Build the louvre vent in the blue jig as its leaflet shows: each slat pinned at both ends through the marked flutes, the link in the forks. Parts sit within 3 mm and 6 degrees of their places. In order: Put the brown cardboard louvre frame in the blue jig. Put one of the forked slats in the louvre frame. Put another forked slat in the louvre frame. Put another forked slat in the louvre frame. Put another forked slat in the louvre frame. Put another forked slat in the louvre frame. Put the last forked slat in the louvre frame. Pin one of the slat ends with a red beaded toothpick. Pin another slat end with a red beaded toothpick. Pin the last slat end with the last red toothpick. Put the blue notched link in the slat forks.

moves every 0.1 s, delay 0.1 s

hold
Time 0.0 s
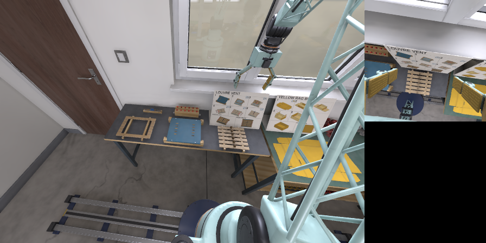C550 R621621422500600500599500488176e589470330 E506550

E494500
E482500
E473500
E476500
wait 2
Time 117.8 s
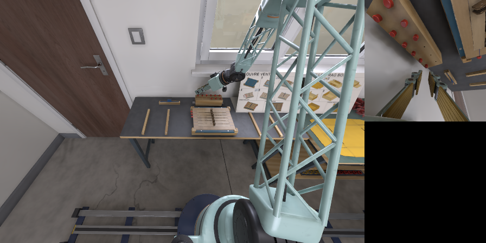C550 R542648453447571546434500425024e576485356 E500550

hold
hold
R500501500
hold
hold
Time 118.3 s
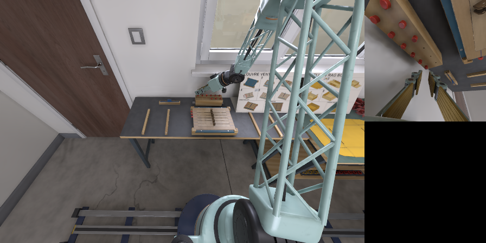C550 R542649453448571547433500426024e577486357 E500550

hold
R500505500
R500510500
R500513500
R501510499
R501506500
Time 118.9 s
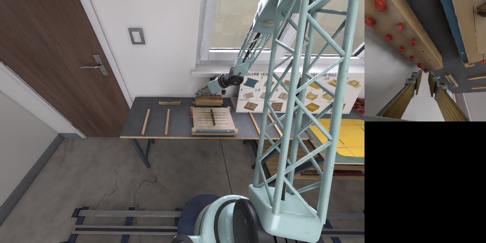C550 R542653453447571547433500425024e577488359 E500550

hold
hold
R500500499500500500476
hold
R500500500
hold
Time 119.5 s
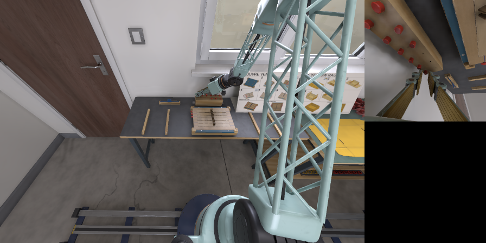C550 R542654453447571547433500426015e577489360 E500550

hold
hold
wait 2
R500491500
R500480500
R500465500
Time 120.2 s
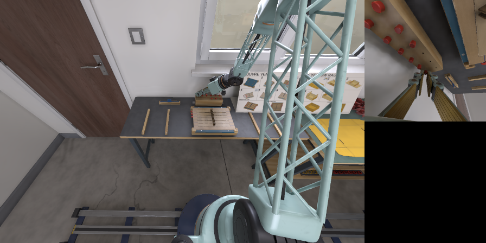C550 R542653453447571547433500426011e577488359 E500550

R499458500
R497462497498498498500
R494473494497496495500
R489487489494494492500
R485496485492493489500
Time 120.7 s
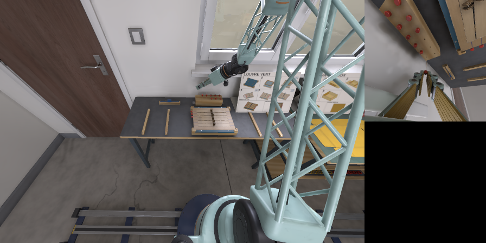C550 R541636451449573545435501424011e574476348 E500550

R483502484491492487500
R484503484490492486500
R484503482490492486500
R483504482491492485500
R482506480491491484500
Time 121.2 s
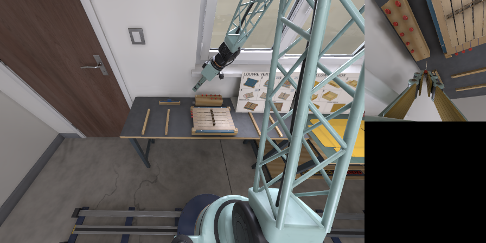C550 R533635443461588526446501416011e562472344 E500550

R481507478490491483500
R480509476490491482500
R479509474490491481500
R477511470491490479500
R476514466491489476500
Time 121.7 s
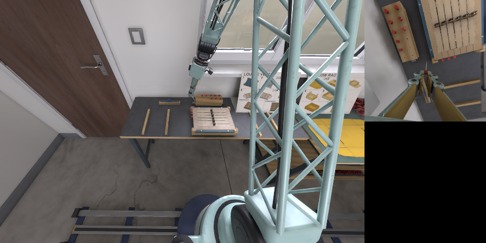C550 R523638432484599507460500408011e545472343 E500550

R475515464491489474500
R476517463492490473500
R477517461494490472500
R479519461495490472500
R481518462496490473500
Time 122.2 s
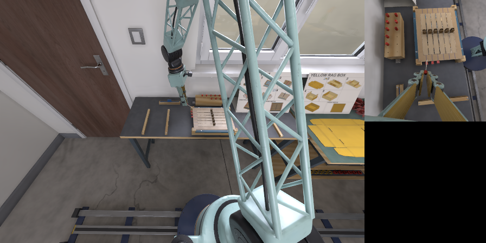C550 R511646414526596494478500403011e517478344 E500550

R484517465497491476500
R487516467497492478500
R491516472497494481500
R494518477498495484500
R498521484498496489500
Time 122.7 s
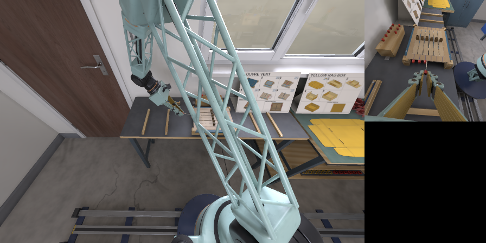C550 R503654397562578497493501400011e488491343 E500550

R500524490499498494500
R502520495499500498500
R502513498
R501506499
hold
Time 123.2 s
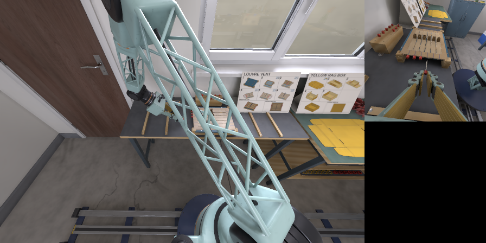C550 R503663392571570498497500400011e478502347 E500550

hold
hold
hold
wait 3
R501500500
R504500500500499500500
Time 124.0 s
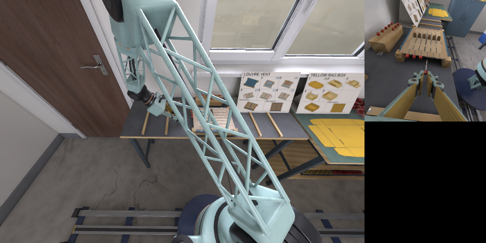C550 R503664392570571498497500400011e478502347 E500550

R506500501
R506499501
R505499500
R506500499
R506500500
